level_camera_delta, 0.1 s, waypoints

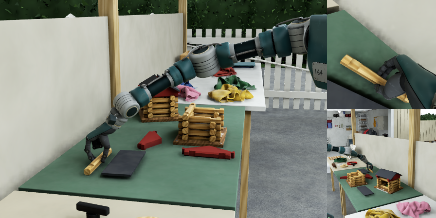R -234 505 1371, 0 100 0, -98 0 20, 17, tips 15 30 124, 23 62 125, 6 62 125, -10 40 61, -21 40 55. Base. Camera 524, 0 23 97, 100 1 0

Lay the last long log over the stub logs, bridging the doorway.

R518459511500501500485t502518494i499491497m500492497r500500497l500501497 B500500500
